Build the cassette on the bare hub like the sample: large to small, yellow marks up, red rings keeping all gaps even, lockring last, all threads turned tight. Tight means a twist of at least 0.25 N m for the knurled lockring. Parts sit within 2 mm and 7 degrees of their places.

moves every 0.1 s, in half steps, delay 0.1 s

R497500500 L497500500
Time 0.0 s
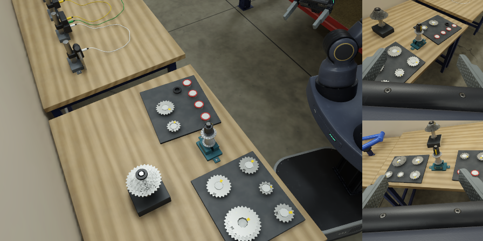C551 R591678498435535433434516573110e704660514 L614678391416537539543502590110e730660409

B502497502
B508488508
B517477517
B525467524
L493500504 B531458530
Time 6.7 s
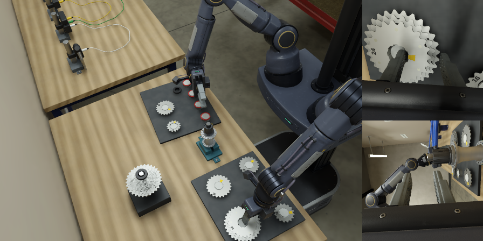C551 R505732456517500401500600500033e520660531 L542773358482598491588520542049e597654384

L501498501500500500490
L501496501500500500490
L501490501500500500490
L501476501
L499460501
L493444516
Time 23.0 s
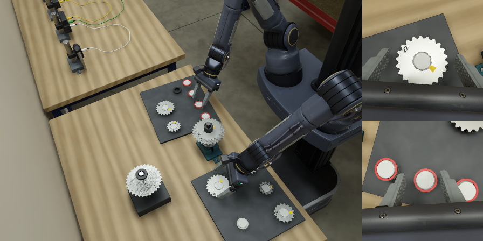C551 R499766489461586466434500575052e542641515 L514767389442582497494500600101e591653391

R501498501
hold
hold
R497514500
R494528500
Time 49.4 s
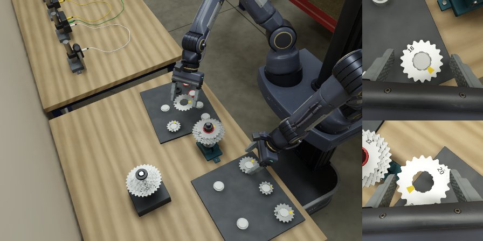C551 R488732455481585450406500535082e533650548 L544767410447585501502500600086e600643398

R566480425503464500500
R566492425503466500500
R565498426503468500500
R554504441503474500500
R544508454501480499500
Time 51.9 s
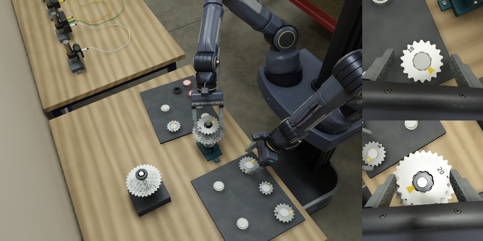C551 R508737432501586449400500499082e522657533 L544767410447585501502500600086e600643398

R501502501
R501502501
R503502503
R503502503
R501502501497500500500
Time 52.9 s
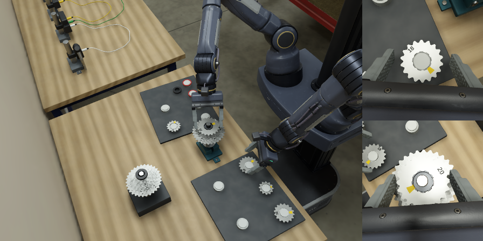C551 R508739432501582442400500499082e521660536 L544767410447585501502500600086e600643398

R501510501
R501508501
R501506501
hold
hold
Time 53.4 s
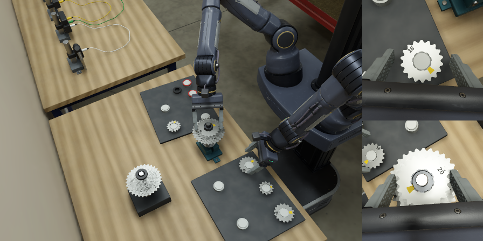C551 R508742432501582442400500499082e520660536 L544767410447585501502500600086e600643398

hold
hold
R501498501499500501510
R501498501499500501509
hold
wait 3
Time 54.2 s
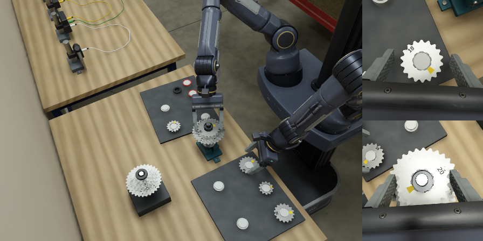C551 R508742432500581442400500499084e520660536 L544767410447585501502500600086e600643398

hold
hold
R501492501
R501466501
R500440506500502500493e520478514
R496436524500506500500e532470527
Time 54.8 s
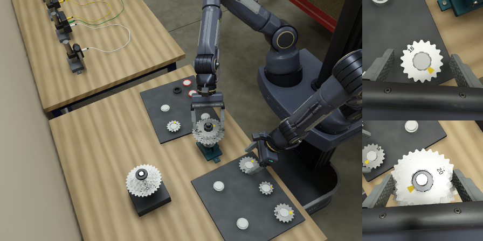C551 R508737432500581442400500499091e522658538 L544767410447585501502500600086e600643398

R491446550500510500480e541468544
R485476577501516499500e537480563
R480500597501522499486e539488573
R477516605503522500500
R479524607503524500495
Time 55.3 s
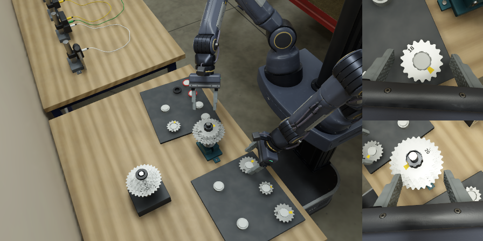C551 R504730451492582443401500514058e534651554 L544767410447585501502500600086e600643398

R480532600503524500500
R479542598503524500500
R480552591501522499500
R481560590501524499500
R482564585503524500500
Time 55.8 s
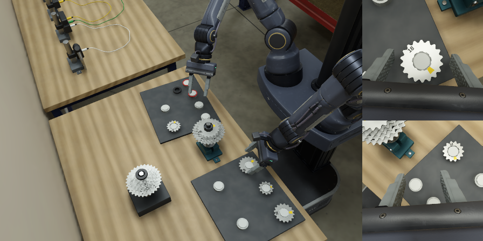C551 R498741478481583448406501535053e544650565 L544767410447585501502500600086e600643398

R482564585503522500500
R482562585503522500500
R484560581503522500500
R488554565501518499500
R490548548501514499500
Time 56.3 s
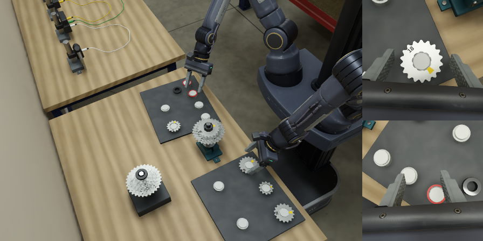C551 R492759501471584454416500554053e543654570 L544767411447585501502500600086e600643398

R495538528501508501500
R499524510
R501510501
hold
R503498500
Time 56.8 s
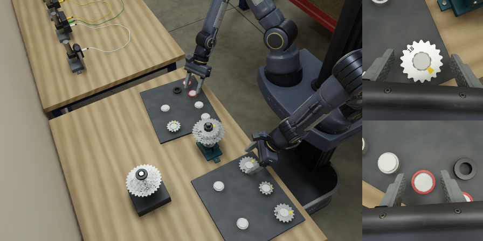C551 R491767506469584456419500558053e540655569 L544767411447585501502500600086e600643398

hold
R501502501
R501514501
R503526500500502500500
R501524499
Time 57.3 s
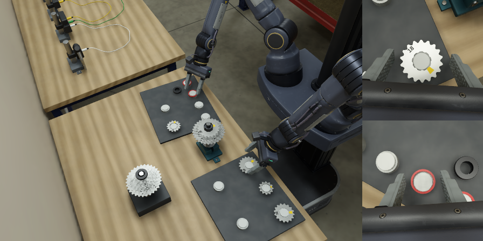C551 R491770506468584456419500559053e537656567 L544767411447585501502500600086e600643398

R503518500
hold
hold
R500498500500500500460
R500498500500500500460
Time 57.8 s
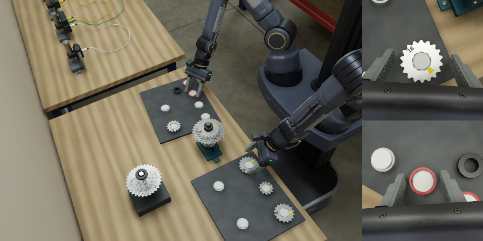C551 R491772506469584456419500559053e535657566 L544767411447585501502500600086e600643398

R503498500500500500460
R503498500
R503498500500500500460
R500498500500500500490
R500498500500500500490
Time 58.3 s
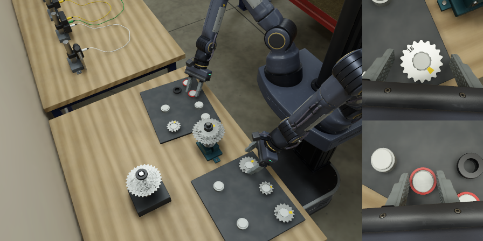C551 R491772506469584456419500559041e535657566 L544767411447585501502500600086e600643398

R501496499500500500490
R501490499
R501476499
R501460499
R508446480500496500500
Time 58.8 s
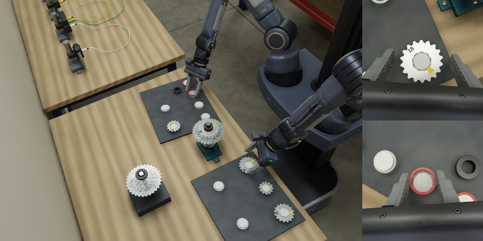C551 R491768506469584457419500559041e539656568 L544767411447585501502500600086e600643398

R514438450501492499500
R519434427503492500500
R522436419503490500500
R522440419501490499500
R520438417501490499500
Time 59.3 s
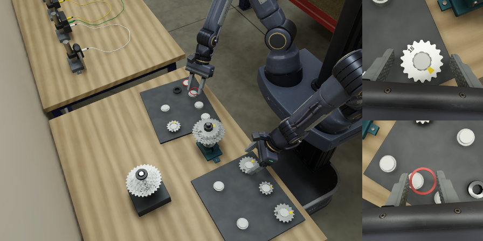C551 R495751488473586456415500552041e544647560 L544767410447585501502500600086e600643398

R520438417503490497500e505480463
R520438417503490497500
R522442416501490499500
R523446415501490499500
R522456410503490500500
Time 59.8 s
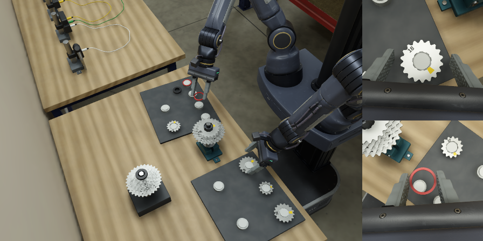C551 R501735464479587456410500544041e543643550 L544767410447585501502500600086e600643398

R520466406503490500500
R521478402501488499500
R522492405501490499500
R520500412501492499500
R516504427500492500500
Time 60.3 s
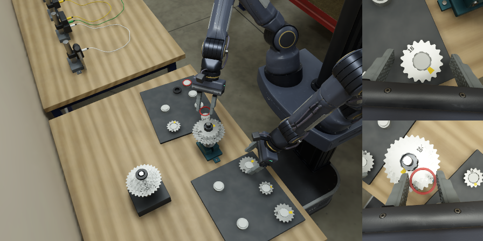C551 R506730438484589457406501535041e532647534 L544767410447585501502500600086e600643398

R512510456
R508516480500498500500
R504514496
hold
hold
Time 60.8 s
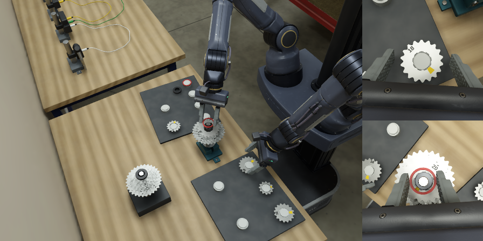C551 R508734432485589456406501533041e529650528 L544767410447585501502500600086e600643398

hold
R501502501 L501502501
R501506501 L500506500
R501510501 L500508500
R501510501 L501510501
R503510500 L501510501
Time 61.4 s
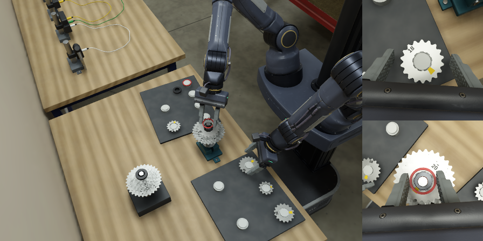C551 R507735432485589456406500533041e529650528 L544768410447585501502500600086e598645397

R503510500 L501510501
R503508503 L501508501
R502504504 L501508501
R500502503 L501510501
R501502501 L501510501
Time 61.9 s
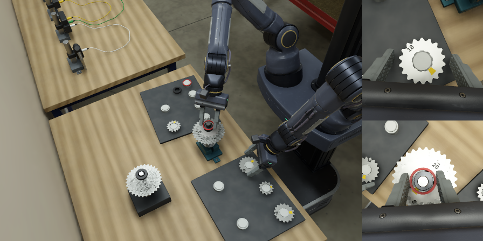C551 R508738432485589456406501533041e528651527 L544771410447585501502500600086e595647396

R501502501 L501506501
R501502501499500501500 L501502501500500500460
R501502501494500503500 L501500501500500500460
R501502501489500506500 L501498501500500500460
R501504501487500505500
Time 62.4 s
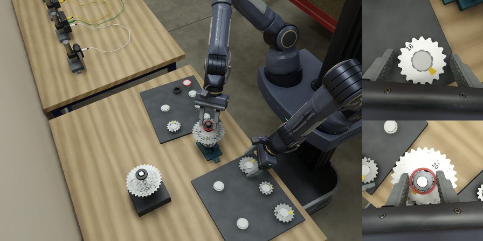C551 R507739432484587454406500533041e529650528 L544773411447585501502500600086e594648395

R501506501493500502500
R501508501497500500500 L500500500500500500460
R501508501 L500500500500500500490
R501506501 L503500500500500500490
L503500500500500500490
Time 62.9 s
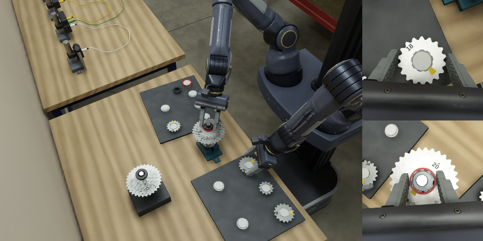C551 R507741432483585450406500533041e529650528 L544772411447585501502500600074e594648395

hold
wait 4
R501498501499500501510
R501498501499500501509
hold
hold
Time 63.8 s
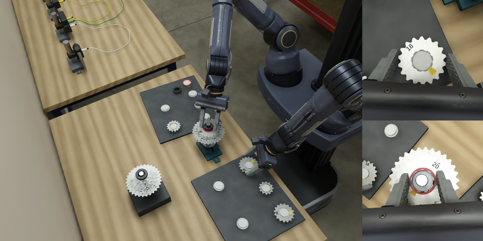C551 R507741432482584449406500533041e529650528 L544772410447585501502500600074e594648395

hold
hold
R503492500 L501498501
R503466500 L501492501
R502442507500502500500 L500482500
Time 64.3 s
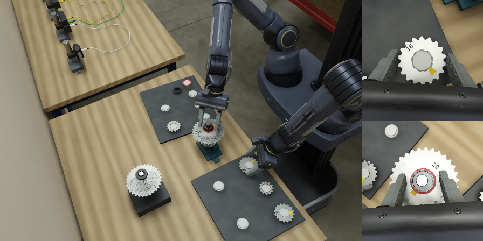C551 R507738432482584449406500533050e530649529 L544772410447585501502500600074e595648395

R495440528500512500500 L500466503
R489454553500522500500 L497448506
R485480571500530500500 L488424510499506499500
R482502583501536499500 L478406515500512497500
R481514587501538499500 L472400521500516497500
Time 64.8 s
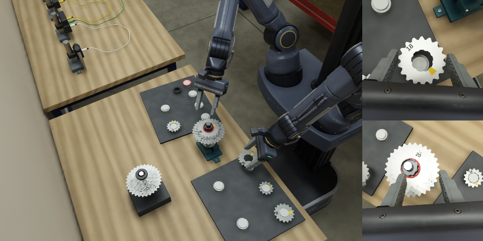C551 R504729447472585454415500553050e541641539 L541756412448585503506500600074e609637405

R480520588500540500503 L468398522498516496500
R481522584501538501500 L461406526498516496500
R481526581501536501500 L451418534500518494500e516490521
R481530581500538500500 L437438543500518494500
R481534581500540500500 L422458550500518497500
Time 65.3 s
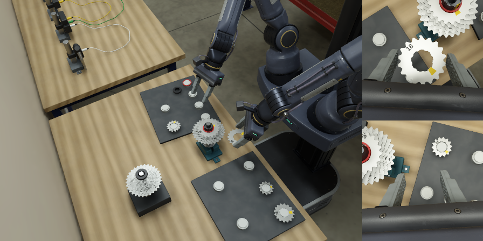C551 R498736470458585468440500580053e551637543 L528732420453588511522500598074e617631416

R481536581501538499500 L417480556500518497500
R481536581501538499500 L417494556500516497500
R481536581500540500500 L428504550499512499500
R481536578500538500500 L449510537499508499500
R482538580500538500500 L472514521500506500500
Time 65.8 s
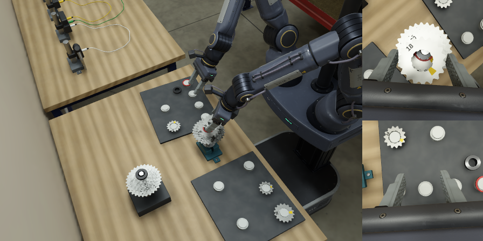C551 R493747492450585485472501596053e551637543 L508731434458589516534500594074e598635422

R482536580501540501500 L492516506
R482536580503540500500 L501512499
R482536580501540499500
R481536578500538500500
R482536574500536500500
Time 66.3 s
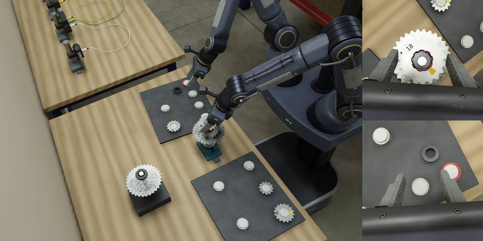C551 R487757514448585504508500600053e544640543 L507734435458589516536500593074e596636422

R486536564500532500500
R489534550500524500500
R495528528500514500500
R500522511
R501510501
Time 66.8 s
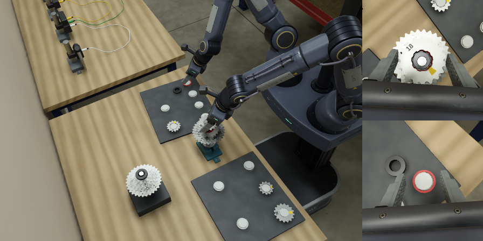C551 R484766525450586514527500596053e537646544 L507734435458589516536500593074e596636422

R501502499
hold
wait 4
R504498498
hold
hold
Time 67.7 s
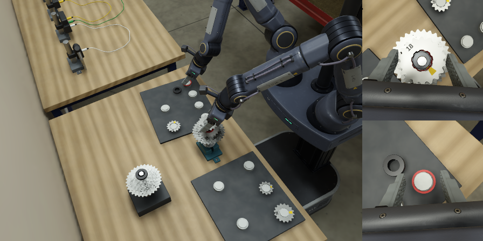C551 R484767525450586514527500596053e536646544 L507734435458589516536500593074e596636422

hold
R501500499 L503502500
R501504499 L503506500
R501508501 L503508500
R501510501 L501508499
R503510500 L501510499
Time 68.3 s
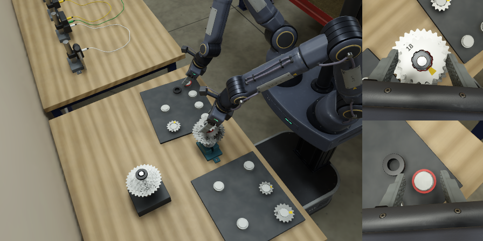C551 R484768525450586514527500596053e534647544 L507735435458589516536500593074e595637422

R503508500 L503510500
R503508500 L503506500
R503510500 L504504498
R503510500
R503508500 L503502500
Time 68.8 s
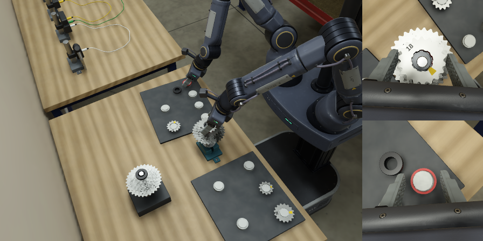C551 R484771525450586514527500596053e532650544 L507738434458589516536500593074e594637421

R503506500 L503502500
R503502500501500501460
R501498499501500501460 L503502500503502506500
R501498499500500500460 L503504500505502513500
R503498500500500500460 L503504500505500513500
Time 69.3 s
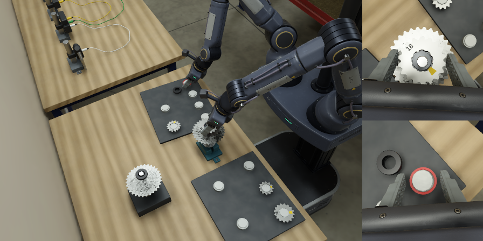C551 R484772525450585514527500596042e531651543 L507739435455588518536500593074e594638419

R503498500500500500490 L503504500503500508500
R501498501500500500490 L501504499502500504500
R501498501500500500490 L503508500
L503506500
hold
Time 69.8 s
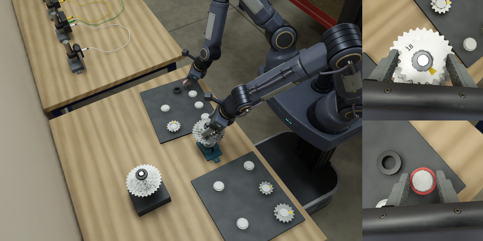C551 R484772525450585514526500596041e531650544 L507741435451585519536500593074e594639417

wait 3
L503498500500500500510
L503500500500500500509
hold
L501498499
hold
hold
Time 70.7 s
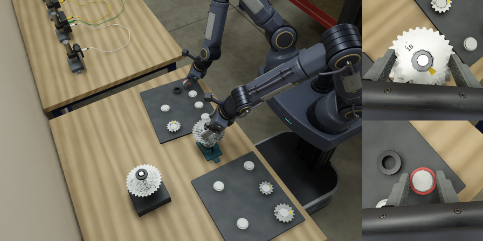C551 R484772525450585514527500596041e531650544 L507741434451585519536500593083e594639417

R501498499 L503492500
R501492499 L503468500
R503482500 L506446497
R506464497 L519440483500498500500
R507450484500496500500 L534450464500494503497
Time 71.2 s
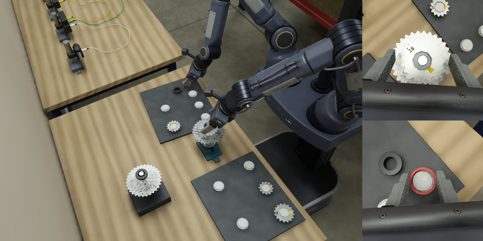C551 R484768525450585514527500596041e534647543 L508731433451585519535500593083e601635418

R513444454500484500500 L551476443500492503500
R522446424499474499500 L565502429501490501500
R525448410500470497500 L569516425501488501500
R527448405500468497500 L569520422500488503495
R527450407500468497500 L567524426500488503500
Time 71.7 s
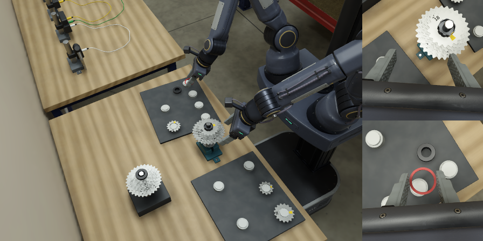C551 R489754506449586503504500600041e546639541 L524731414447583515526500596077e617633410

R526450406500466497500 L567530426500488503500
R526450406500466497500 L565536426500488503500
R526452409500468497500 L562540429500490503500
R526452406500468497500 L562544429500490503500
R526452406500466497500 L562546429500488503500
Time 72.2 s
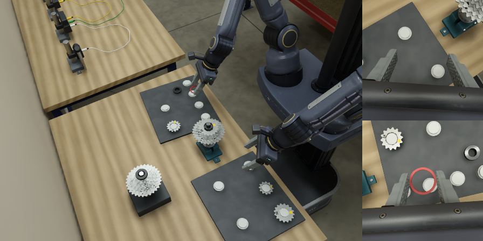C551 R496741480453588488473499596041e550637539 L541741395443581509516500599077e626635401

R527454407500466497500 L560546431499488501500e528522453
R526458406500468497500 L562546432499488501500e531526450
R524466402500468497500 L562546429500488503500e534530452
R524476402500466497500 L563546430500490503500e536534454
R523486400501466499500 L562544432500490503500e537534455
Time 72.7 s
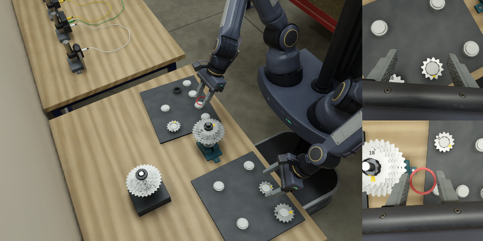C551 R503731453462589475445500583041e545638532 L557754375440580503505500600077e635643388

R521494402501468499500 L559544435499490501500e537536455
R518502415500474500500 L548542446499490501500
R514508433499480499500 L536538462
R509514464499488499500 L519530483500496500500
R504518490 L507522496
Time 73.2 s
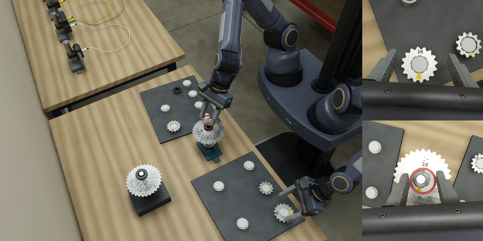C551 R507732432470590468428500569041e536644520 L568765363439579499498500600077e643652377

R501510501
hold
hold
L501500501
hold
hold
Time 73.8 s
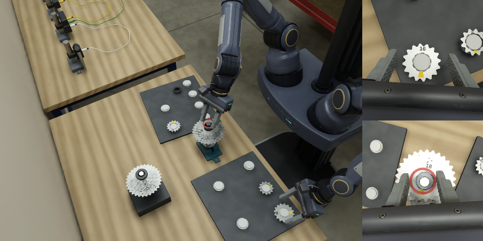C551 R507734432470590468428500569041e536644520 L568766362439579499498500600077e644654376

R499500507
hold
hold
hold
hold
R500502503 L500502503
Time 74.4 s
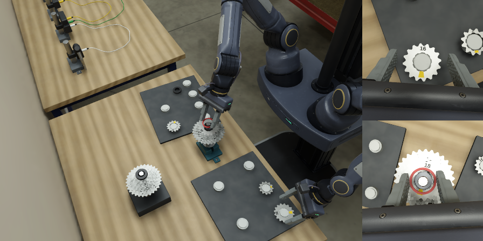C551 R507734432470590468428500569041e536644520 L568766362439579499498500600077e644654376

R500508503 L500508503
R500510503 L500510503
R503510503 L500510503
R502508504 L500508503
R502508504 L500508503
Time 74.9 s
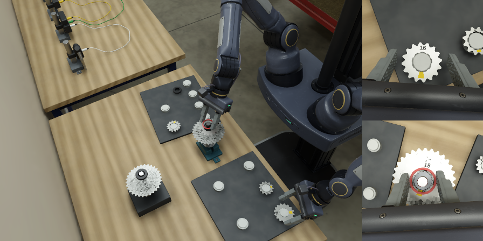C551 R507736433470590468428500569041e535645519 L568769363439579499498500600077e645657373

R502506504 L501508501
R501504501 L500508500
R501502501 L500510503
R502502504 L500508503
R502502504499500501500 L501504501
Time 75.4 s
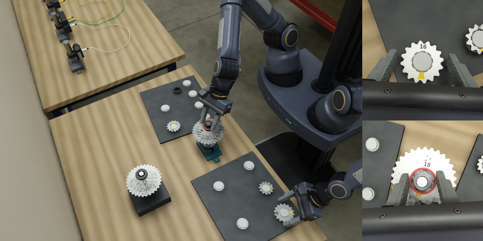C551 R507738433470590468428500569041e535645519 L568772362439579499498500600077e647661371

R500502503497500503500 L500500503500500500460
R500504503493500507500 L500498503500500500460
R500504503490500510500 L500498503500500500460
R502504504493500507500
R502506504 L501498501499500501460
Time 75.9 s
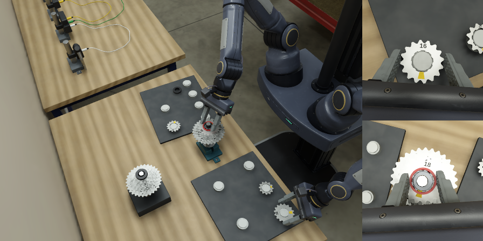C551 R507739433464586463427500569041e537644518 L568772362439579499498500600066e647661370

R500504503499500501500 L501498501499500501490
L500498503500500500490
L500498503500500500490
hold
hold
